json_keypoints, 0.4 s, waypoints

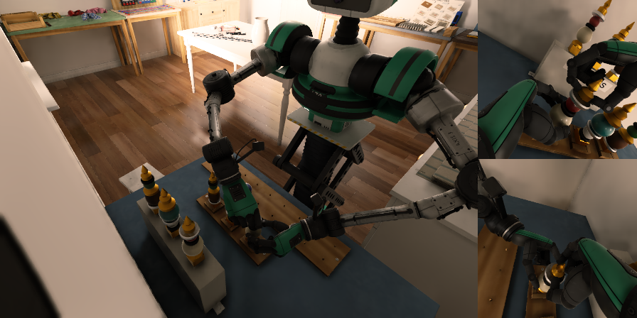R 496 110 129, -24 12 -96, 39 92 2, 11, tips 17 26 106, 18 62 107, 6 43 73, -10 40 65, -22 39 58. L 496 115 74, 31 -89 -33, -94 -33 1, 39, tips 15 -16 125, 24 -70 126, 7 -70 125, -10 -43 56, -22 -42 51. Base. Camera 797 381 702, -50 -56 -66, -75 66 1
{"right": {"points": [524.1, 95.5, 245.1, 489.8, 96.0, 129.0, 501.9, 124.6, 129.7], "thumb": [17.0, 26.5, 105.9], "index": [18.0, 61.8, 107.2], "middle": [6.2, 43.3, 72.9], "ring": [-10.1, 40.1, 65.0], "little": [-21.5, 39.1, 58.2]}, "left": {"points": [458.8, 222.4, 113.5, 468.1, 105.8, 73.9, 523.4, 125.0, 73.5], "thumb": [15.4, -16.4, 124.6], "index": [24.0, -69.7, 125.6], "middle": [6.8, -70.3, 124.7], "ring": [-9.8, -42.8, 55.5], "little": [-21.9, -41.8, 50.8]}, "base": [0.0, 0.0, 0.000]}

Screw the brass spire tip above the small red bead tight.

{"right": {"points": [506.1, 81.2, 244.6, 485.1, 105.2, 128.6, 502.7, 114.7, 129.0], "thumb": [17.9, 38.5, 101.7], "index": [20.0, 48.8, 101.0], "middle": [6.2, 43.3, 68.6], "ring": [-10.0, 40.1, 60.7], "little": [-20.1, 40.1, 54.9]}, "left": {"points": [458.2, 222.9, 114.4, 474.2, 108.9, 74.0, 516.0, 123.5, 73.6], "thumb": [17.8, -48.6, 116.4], "index": [22.1, -55.1, 121.7], "middle": [5.8, -54.2, 118.8], "ring": [-10.0, -42.6, 55.7], "little": [-21.5, -41.8, 50.8]}, "base": [0.1, 0.0, 0.000]}
